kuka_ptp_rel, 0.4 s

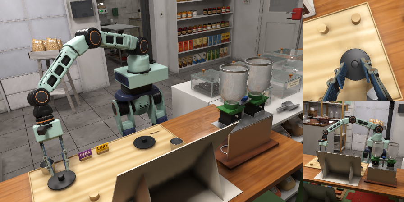R joints 65 68 6 56 16 48 -72, 427 -589 69, 34 -2 -94, -3 -100 1, 42. Torso joints 438. Base. Camera 1256 -618 647, -80 45 -41, 52 85 -8

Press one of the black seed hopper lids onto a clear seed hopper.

PTP_REL {A1 0.08, A2 2.65, A3 0.21, A4 -1.41, A5 0.00, A6 -1.19, A7 -0.57}
